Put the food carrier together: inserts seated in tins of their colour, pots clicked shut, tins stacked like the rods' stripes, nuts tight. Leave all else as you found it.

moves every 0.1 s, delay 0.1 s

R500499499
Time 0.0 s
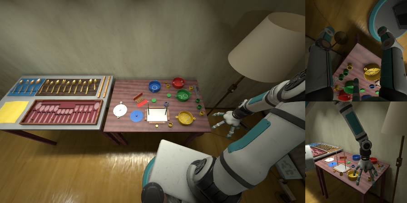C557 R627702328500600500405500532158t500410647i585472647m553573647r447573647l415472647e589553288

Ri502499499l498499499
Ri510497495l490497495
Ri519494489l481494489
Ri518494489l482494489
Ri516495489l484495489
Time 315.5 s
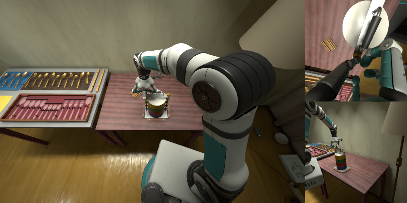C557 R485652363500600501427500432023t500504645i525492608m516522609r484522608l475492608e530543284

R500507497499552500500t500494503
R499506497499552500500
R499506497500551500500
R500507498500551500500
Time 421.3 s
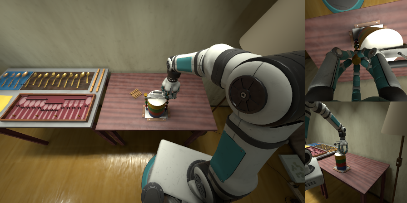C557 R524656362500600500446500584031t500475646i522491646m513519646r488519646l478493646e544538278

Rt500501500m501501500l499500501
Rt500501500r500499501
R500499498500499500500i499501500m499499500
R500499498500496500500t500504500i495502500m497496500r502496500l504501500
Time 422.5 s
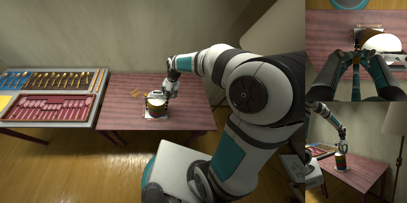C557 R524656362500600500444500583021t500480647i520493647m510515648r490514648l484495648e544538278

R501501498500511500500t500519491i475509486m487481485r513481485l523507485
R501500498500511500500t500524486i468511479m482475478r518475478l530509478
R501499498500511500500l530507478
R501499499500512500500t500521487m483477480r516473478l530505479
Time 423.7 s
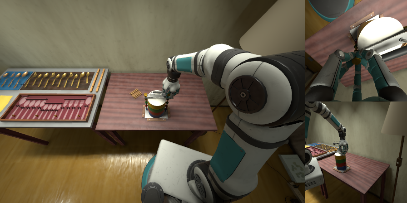C557 R524657362500600500491500600017t500483647i514490646m512511646r496516646l485499646e544538278

R501498498500511500500i475521479r506469479l531498479
R501498498500508500500i475522480m476483481r505468480l531497479
Ri476523479r505468479
hold
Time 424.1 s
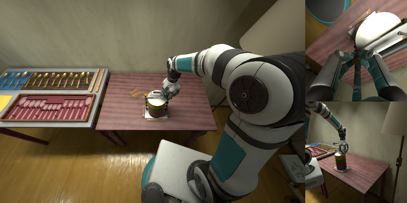C557 R524657362499600500501500600017t500483646i514490646m512511646r495515646l485499646e544538278

Ri476524479m475484481r505468480l531495479
Rt500517490i478517484m484484486r507476484l524501485
Rt500506497i493506496m494495496r502491496l509500496
R501497499t500499500i499498500m502499500r501500500l500501500
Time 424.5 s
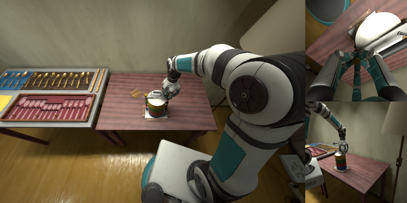C557 R524657362500600500501500600017t500483647i515492646m510513646r494515646l484498647e544538278

R501498499500499500500i500498500r501501500l500501500
R500499499500494500500t500499499m501499499r500500499l500500499
R500499499500481499500t500500499i500499499m500500499r500500499l500500499
R501499499500469499500t500498499i502498499m502501499r499502499l498499499
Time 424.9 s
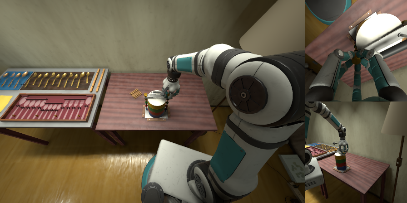C557 R524656362500600500487500599022t500480647i517491647m513514647r493517647l482498647e544538278

R501499498500464500500t500494500i506498500m504505500r495506500l493497499
R501499498500466500500t500493500i508499500m504507500r493506500l492495499
R500499499500479500500t500496500i505502500m502506500r494503500l495496500
Rm500503500r496500500
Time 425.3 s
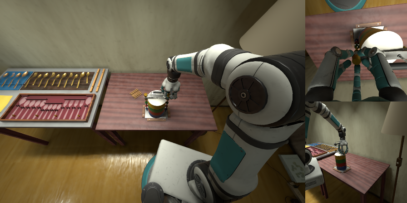C557 R524656362500600500445500583035t500474646i524490646m515520646r487522646l476494646e544538278

R500499499500499500500t500501500i500502500
Rm499500500l501499500
R501499498t500501500i499501500r500499500
R501499498500496500500t500504500i496502500m498497500r502496500l504501500
R501499499500493500500t500505500l504501500
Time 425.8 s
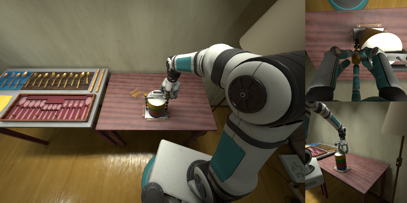C557 R524656362500600500443500582034t500475646i524492646m514521646r486520646l476492646e544538278

R500499499500495500500i496502500m498496500l504501500
Rt500505500i496502500m498495500r502497500l504501500
Rt500505500i496501500m498495500r502497500l504501500
R501500498500501500500t500499500i495501500m498494500r502497500l504501500
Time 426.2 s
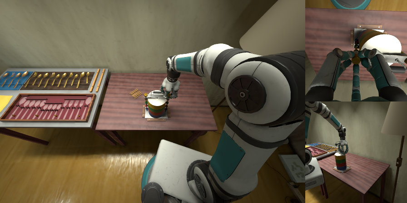C557 R524656362500600500439500579026t500480647i519494647m511520647r488516646l481494646e544538278

R501500498501505500500t500499499i500500499m498493499r503496500l505501500
R501500498501508500500i501500499l502501500
R501500498500510500500t500501499i498500499m500498499r500500499
R501500498500511500500t500509496i487504494m493490493r506491493l512503493
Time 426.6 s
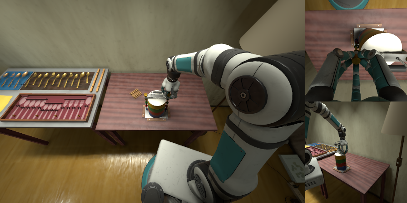C557 R524656362500600500446500584022t500479646i519494647m510515647r490514647l483495647e544538278

R501500498500511500500t500516492i476508487m487481486r512482486l522506486
R501499498500511500500t500520488i471510480m482475479r516476480l529508479
R501498498500511500500r516477481l529506480
R501498498500511500500
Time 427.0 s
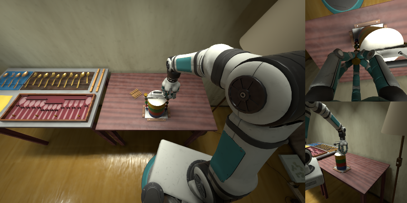C557 R524657362500600500461500592017t500483645i516494646m510513646r492514645l484498646e544538278

R501498498500512500500i473511481m483477481r514477482l528503481
R500498498500512500500i473512480l528502481
R500498498500512500500i473513480m481478481r512476482
R500498498501511500500
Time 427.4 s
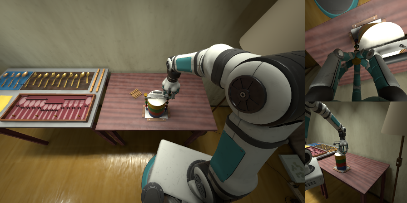C557 R524657362500600500477500597017t500483645i516492646m511512646r494515645l484498646e544538278

R500498499501511500500i474515480m480479480r510475482l528501481
R500498499500512500500
R500498499500512500500i475518480m478481480r508474482l528499481
R501498499500511500500m478481481r508473482l529497481
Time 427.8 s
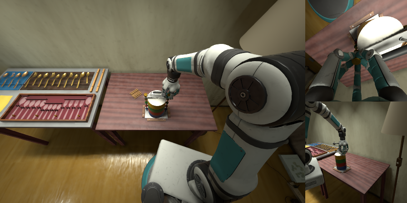C557 R524657362500600500493500600017t500483645i514490645m512511645r495515645l484500645e544538278

R501498499500507500500i477520481m477482481r507473482l529496481
Ri477521481l529495481
Ri478522480m476483481r506472482l530494481
hold
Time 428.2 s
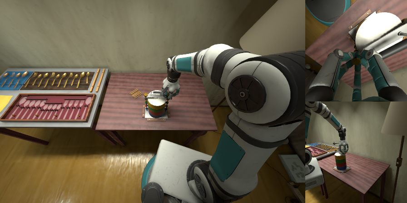C557 R524657362500600500500500600017t500483645i514490645m512511645r495515645l484500645e544539278

R501498498501502500500i478524480m476484481r505472482l530493481
hold
R500497499t500510495i487513491m489490492r505485492l517498491
Rt500499500i499500500m500499500r500499500l501500500
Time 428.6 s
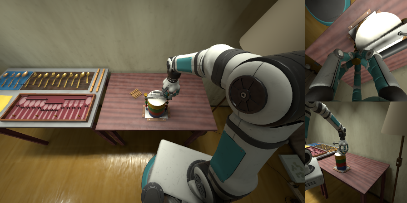C557 R524657362500600500501500600017t500483645i514490645m512511645r495515645l484500645e544538278

R501497499500500500500i501500500m501500500r499500500l499500500
R501498499500498500500m500501500r499500500
R500499498500489500500t500500499i500501499r499500499l500499499
R500499498500474500500t500499499i500501499m499501499r499500499l500499499
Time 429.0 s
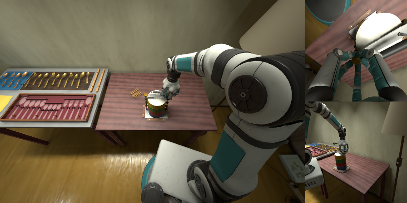C557 R524657362500600500493500600022t500480646i516489646m514513646r494517646l481500646e544538278

R501499499500465500500t500496499i504499499m502503499r497503499l497497499
R501499499500464500500t500496500m503503499l497498499
R501499498500472500500t500498501
R501499498500487500500i503500501m501503501r497502501l497498501
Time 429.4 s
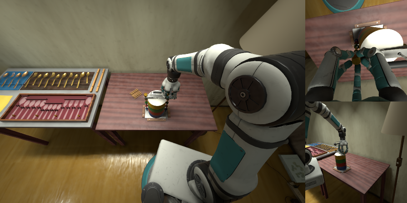C557 R524657362500600500446500584028t500477645i519489645m515516645r491520645l479498645e544538278

Ri503501501m501502501r497501501l498497501
R500499498m502501501l498498501
Ri501501500
R500499499501498500500t500502501i499504501m498499501r498497501l503498501
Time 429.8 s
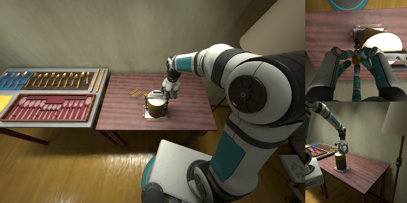C557 R524657362500600500444500583030t500477646i522490646m514518646r489520646l477495646e544538278

R501499499501494500500t500503501i498504501m497498501r499496501l504498501
R501499498500493500500t500504501i497503501m497497501r500496501l505499501
Rt500505500i495502500m497495500r502496500l505501500
Rt500506500i495502500m498494500r503496500l506502500
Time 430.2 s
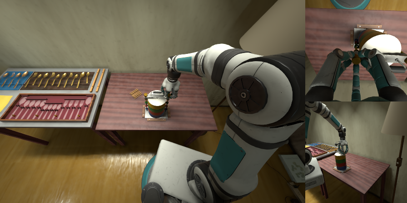C557 R524656362500600500439500579025t500480647i520493647m510518647r488516647l481494647e544538278

Rt500501499i494502499m498493499r503495499l506502499
R501500498500502500500i499500499m500495499r503496500l501500499
R501500498500507500500t500507497i492502496m498492496r504495497l507502496
R501500498500510499500t500516493i482506489m491484489r510486490l518506489
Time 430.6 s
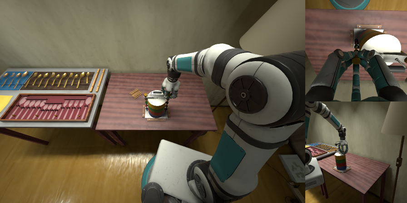C557 R524656362499600500443500582020t500481647i518493647m509515647r490514647l483495647e544538278

R501500498500511499500t500522487i472510481m484476481r515478481l527508481
R501499498500511500500t500523486i471510479m482475479r516476479l530507479
R501499498500511500500
R501499498500512500500i472511480m481477480l529504480
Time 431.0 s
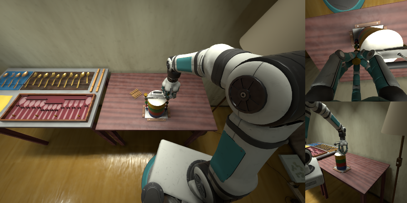C557 R524657362500600500457500590017t500484647i516493646m510513646r492514646l484498646e544538278

R501498498500512500500r514476480l529503480
R501498498500512499500i473513480m479478479r512475480l530501480
R500498498500512499500
R500499498500512500500i473515480m477479480l530499481
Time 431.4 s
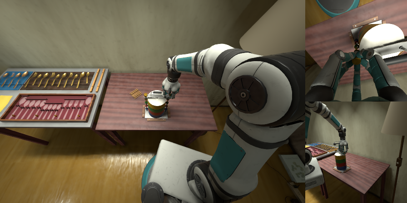C557 R524657361500600500473500596017t500484647i516491646m511513646r494514646l485499646e544538278

R500499498501512500500r510474481l530498481
R500498498501512500500i474517480l530497481
R500499499500512500500i474518480m476480479r508473481l529497481
R500499499500513500500
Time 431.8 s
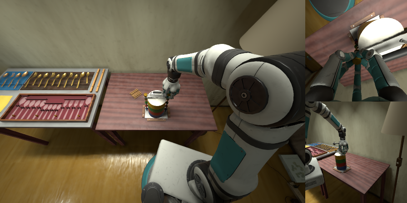C557 R524657362500600500488500599017t500483647i515491646m512513646r495515645l485498646e544538278

R500499499500513500500t501522486i475520480m474481479r506472481l529495481
R500499499500510500500
Rt501522486i476521480m473482479r506471481l530494481
Rt501522486i476522480r505470481l530493481
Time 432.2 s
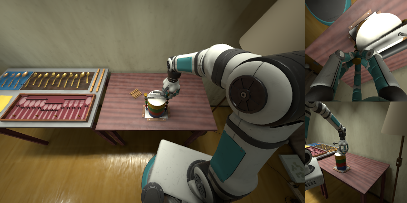C557 R524657362500600500500500600017t500483647i515491646m512513646r495515646l485498646e544538278

Rt501522486m472482479l531492480
Rt501522486i477523480m472483479r504470480l531491480
R500498499t501512494i486511491m486489491r504484491l517498491
R500497499t500501500i499500500m500499500r501500500l500501500
Rt500499500i500499500m501500500r500501500l500501500
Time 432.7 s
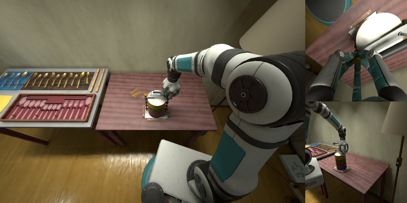C557 R524656362500600500500500600019t500483647i516490647m512513647r495516646l484498646e544538278

R500499499500499500500i500500499l500499500
R500500499500489500500t500500499i500501499m499500499r499500499l500499499
R500499499501475500500t500499499i501501499m500501499r499500499l500498499
R500499498501465500500t500495499i505500499m502504499r497503499l496497499
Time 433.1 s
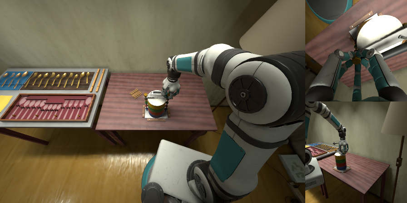C557 R524656362500600500481500598023t500481647i517490647m513515647r493518646l482497647e544538278

R501499498500463499500t500493499i508500500m504507500r493505500l493495499
R501499499500472499500i507501500m503506500r492504500l493495499
R501499499500487500500t500498500i503502501m501503501r494501501l496497501
Rm499501500l499499501
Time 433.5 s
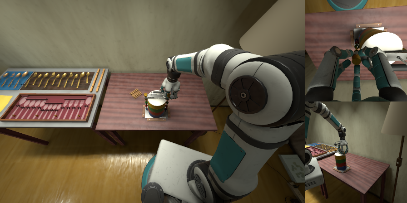C557 R524656362500600500444500583035t500474646i524491646m515521646r486521646l476492646e544538278

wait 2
Rm500499500
Rt500501500i498501500m500498500r501499500l502500500
R500499499500496500500t500505500i495502500m498496500r503496500l505501500
R500499499500493500500i495502500
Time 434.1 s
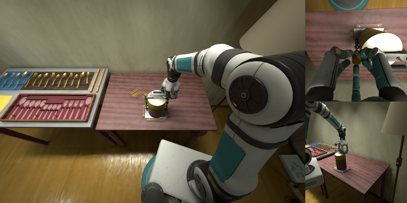C557 R524656362500600500442500582032t500476647i522492647m514520647r486520647l477493647e544538278

R500499498500495500500t500505500i495502500m498495500r503496500l505502500
Rt500505500i495502500m498495500r503496500l505502500
Rt500505500i499501500m498494500r503496500l505502500
Rt500499500m498493499r503496500l505502500
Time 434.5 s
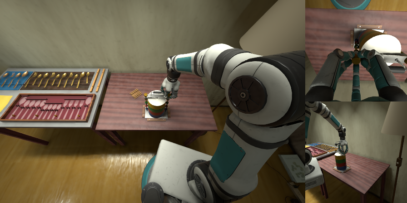C557 R524656362500600500439500579023t500481647i518494648m510519648r489515647l482494647e544538278

R501500498500504500500t500499499i500500499m498492499r500499500l500500499
R501500498500509500500m498493499
R501500498500511500500t500510496i487504494m495489494r507490494l512503494
R501500498500511500500t500518491i477508486m488481485r513481486l524507486
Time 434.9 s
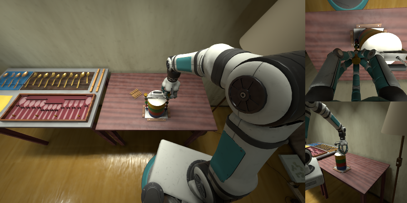C557 R524656362500600500448500585020t500481646i518494647m509514648r490514647l482495647e544538278

R501500498500511500500t500523487i470510479m483475478r518475479l531509479
R501499498501511500500t500519489i474509483m484478482r515478482l527507482
R501499498501511500500t500520488i473510481m483478481r515476481l528506480
R501498498500512500500t500521487i472510480m482478480r515475480l530506479
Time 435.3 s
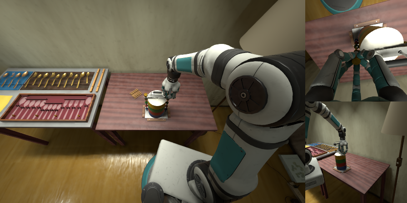C557 R524657362500600501463499593017t500483646i516494646m511512646r492514646l484498646e544538278

R501498498500512500500i473511480m481479480l530505479
R501498498500511500500i473512480m480480480l530503480
R501498498500512500500
R501498498500512500500i473514480m478481480r512474480l530500480
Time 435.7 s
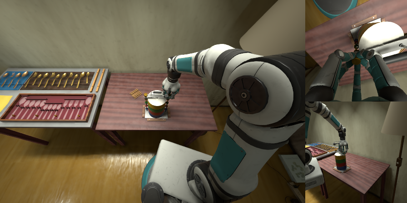C557 R524657361499600500479500598017t500483646i516492646m512511646r495515646l484500646e544538278

R500498498500512499500
R500498499500512499500i474516480m476482480r509472480l530497480
R500498499500512500500i474517480m475483480l530496480
R500498498500512500500t501521487i475518480m473484481r507471481l530494481
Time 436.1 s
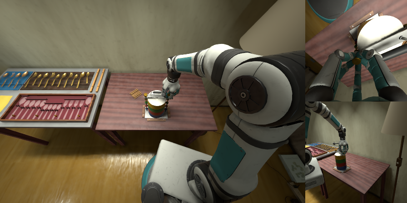C557 R524657362500600500495500600017t500483646i515491646m514510646r496515646l485501645e544538278

Rt501521487i475520480m472485481l531493481
Rt501521487m471486480r506470480l531492480
Rt501521487i476521479m470486480l531491480
hold
Rt501516491i478515485m476487485r508477485l526496485
